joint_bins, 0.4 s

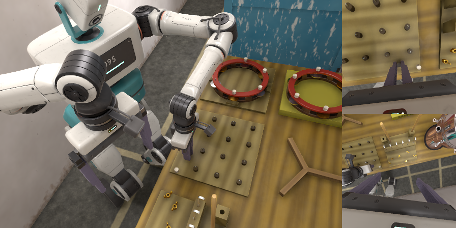R joints 140 29 -118 76 -49 101 -140, 470 -200 318, 0 0 -100, 0 -100 0, 128. L joints 97 18 -104 98 -85 78 -80, 427 34 14, 0 0 -100, 37 -93 0, 14. Torso joints 245. Base. Camera 782 -298 820, -50 41 -76, 72 69 -11

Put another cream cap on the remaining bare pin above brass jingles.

128 128 128 128 128 128 128 255 136 130 134 130 136 136 127 1 128 128 128 128
